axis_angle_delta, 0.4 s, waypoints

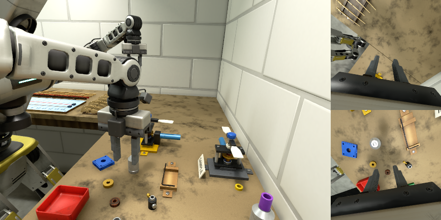R 441 -145 946, 0 0 -100, 97 -23 0, 38. L 353 386 1091, 0 0 -100, 92 40 0, 36. Base. Camera 553 -536 1210, -5 94 -33, 100 6 3

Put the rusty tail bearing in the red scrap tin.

right position: -1.6 -4.7 -0.7
left position: 0.0 0.0 0.0
